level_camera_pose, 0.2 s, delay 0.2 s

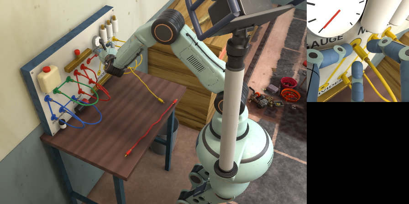R -242 879 1285, -31 26 92, 94 23 25, 24, tips 0 -18 146, 24 9 144, -16 8 141. Base. Camera 1948, 0 70 72, 100 -1 0
R439720571469526592594523525024t500500500i500500500m500500500 B500500500

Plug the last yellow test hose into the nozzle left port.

R442719567469526591594523525020i493500503m500501505
